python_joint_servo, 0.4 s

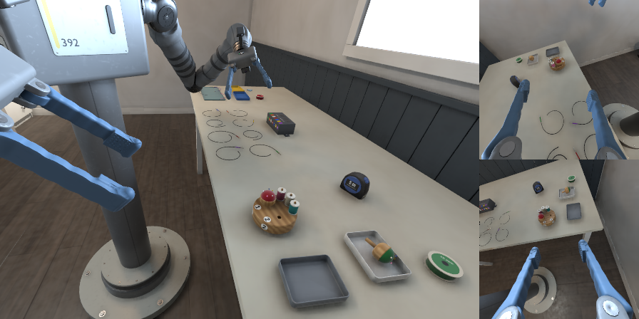R joints 47 56 -36 118 -121 85 -27, 534 -179 251, 36 59 -73, 80 -60 -9, 85. L joints -21 35 45 141 -121 98 -80, 372 329 238, 63 -56 -54, -77 -53 -35, 124. Camera 778 -276 415, -48 70 -53, 79 60 8
right.servo_j([0.824, 0.976, -0.636, 2.063, -2.105, 1.475, -0.464])
right.gripper.move(0.085)
left.servo_j([-0.369, 0.615, 0.790, 2.458, -2.117, 1.713, -1.403])
left.gripper.move(0.124)

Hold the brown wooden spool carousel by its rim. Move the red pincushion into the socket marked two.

right.servo_j([1.029, 0.669, -0.927, 1.990, -2.454, 1.645, -0.228])
right.gripper.move(0.062)
left.servo_j([-0.202, 0.425, 0.403, 2.396, -2.416, 1.526, -1.182])
